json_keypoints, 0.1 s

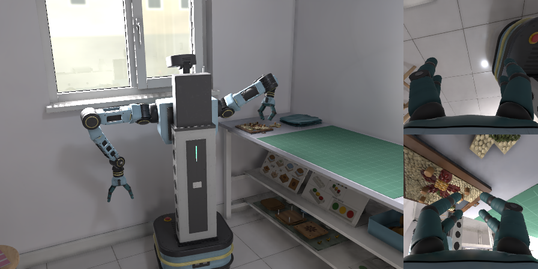R 202 -557 826, -28 26 -93, -68 -73 0, 31, tips 19 -24 131, 19 24 131, -19 23 131, -19 -23 131. L 101 394 458, 0 0 -100, 0 -100 0, 112, tips 19 66 131, 19 -66 131, -19 -66 131, -19 66 131. Base. Camera -1837 407 1365, 93 -24 -28, -26 -97 -2
{"right": {"points": [235.5, -588.1, 937.0, 219.5, -538.6, 825.9, 184.7, -575.9, 826.0], "thumb": [18.6, -23.6, 131.0], "index": [18.6, 23.6, 130.9], "middle": [-18.6, 23.4, 131.5], "ring": [-18.6, -23.4, 131.4]}, "left": {"points": [100.7, 394.0, 577.6, 100.6, 328.1, 457.6, 100.6, 459.8, 457.6], "thumb": [18.6, 66.1, 131.1], "index": [18.6, -66.1, 131.0], "middle": [-18.6, -66.1, 131.0], "ring": [-18.6, 66.1, 131.0]}, "base": [0.0, 0.0, 0.000]}

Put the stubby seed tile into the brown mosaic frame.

{"right": {"points": [234.7, -605.3, 940.9, 234.0, -567.8, 824.1, 197.3, -603.1, 824.1], "thumb": [18.6, -24.1, 130.9], "index": [18.6, 23.3, 130.8], "middle": [-18.6, 23.5, 131.4], "ring": [-18.6, -23.6, 131.3]}, "left": {"points": [100.9, 393.9, 577.6, 100.8, 328.0, 457.7, 100.8, 459.7, 457.6]}}
